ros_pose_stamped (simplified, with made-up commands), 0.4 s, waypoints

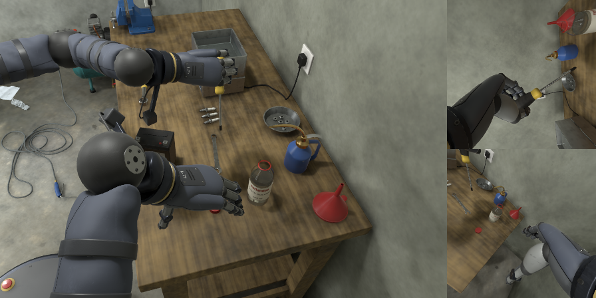R 495 -237 298, 0 0 -100, 100 0 0, 96, tips 15 -12 123, 21 106 124, 4 106 125, -13 107 122, -28 104 102. L 685 70 308, 66 57 -49, -70 70 -14, 22, tips 16 -27 125, 21 -64 126, 4 -63 125, -12 -60 121, -28 -59 109. Camera 388 -506 791, 32 57 -76, 90 -44 4
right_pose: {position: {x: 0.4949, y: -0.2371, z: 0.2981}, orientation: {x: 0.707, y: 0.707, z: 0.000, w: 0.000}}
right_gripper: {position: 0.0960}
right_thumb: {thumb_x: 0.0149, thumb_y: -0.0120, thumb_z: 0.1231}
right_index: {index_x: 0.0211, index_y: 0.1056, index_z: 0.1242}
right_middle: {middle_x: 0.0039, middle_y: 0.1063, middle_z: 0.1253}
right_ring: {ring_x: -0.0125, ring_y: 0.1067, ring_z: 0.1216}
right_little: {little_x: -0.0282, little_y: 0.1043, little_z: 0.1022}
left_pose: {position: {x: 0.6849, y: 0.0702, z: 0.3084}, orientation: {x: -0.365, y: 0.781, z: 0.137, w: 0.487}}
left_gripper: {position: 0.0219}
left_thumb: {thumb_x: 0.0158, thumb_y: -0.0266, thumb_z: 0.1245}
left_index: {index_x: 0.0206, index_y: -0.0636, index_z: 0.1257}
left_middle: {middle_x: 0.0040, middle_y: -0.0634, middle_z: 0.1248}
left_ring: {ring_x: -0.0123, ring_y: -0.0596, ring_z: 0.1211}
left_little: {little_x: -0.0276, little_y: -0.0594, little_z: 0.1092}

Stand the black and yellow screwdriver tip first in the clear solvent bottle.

right_pose: {position: {x: 0.4949, y: -0.2373, z: 0.2980}, orientation: {x: 0.707, y: 0.707, z: 0.000, w: 0.000}}
left_pose: {position: {x: 0.7152, y: -0.0819, z: 0.3313}, orientation: {x: -0.207, y: 0.714, z: 0.181, w: 0.644}}
left_gripper: {position: 0.0070}
left_thumb: {thumb_x: 0.0155, thumb_y: -0.0485, thumb_z: 0.1176}
left_index: {index_x: 0.0201, index_y: -0.0509, index_z: 0.1215}
left_middle: {middle_x: 0.0042, middle_y: -0.0593, middle_z: 0.1229}
left_ring: {ring_x: -0.0118, ring_y: -0.0565, ring_z: 0.1203}
